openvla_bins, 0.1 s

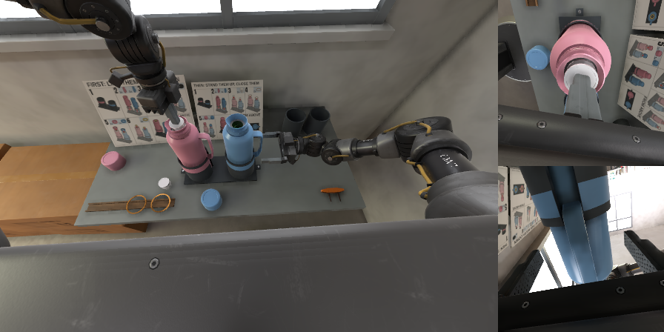R 54 -72 653, -100 6 -4, 7 87 -50, 110. L -224 -141 503, 0 49 87, 18 -86 48, 0. Base. Camera 694, 0 -49 -87

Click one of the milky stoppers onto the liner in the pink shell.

128 128 128 128 128 128 255 128 130 131 128 128 128 1 128 128 128
